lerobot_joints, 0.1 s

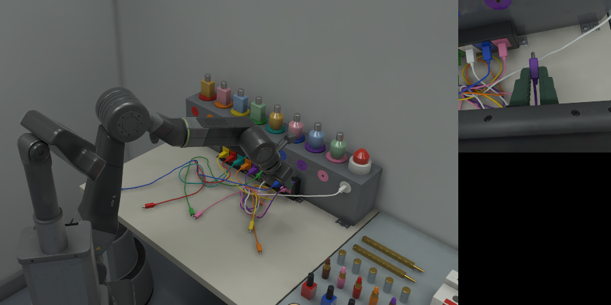R joints 72 28 77 9 41 -16, 215 -598 135, 28 -50 -82, -87 -49 0, 11. Torso joints 333. Base. Camera -969 -167 1068, 81 -18 -55, -20 -98 2
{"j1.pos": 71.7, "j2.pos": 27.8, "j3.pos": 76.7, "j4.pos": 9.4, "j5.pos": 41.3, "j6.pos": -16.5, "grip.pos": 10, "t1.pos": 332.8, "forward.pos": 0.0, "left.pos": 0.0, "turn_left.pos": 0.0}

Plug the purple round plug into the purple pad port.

{"j1.pos": 69.0, "j2.pos": 30.5, "j3.pos": 70.9, "j4.pos": 10.9, "j5.pos": 44.5, "j6.pos": -19.1, "grip.pos": 0, "t1.pos": 332.7, "forward.pos": 0.0, "left.pos": 0.0, "turn_left.pos": 0.0}
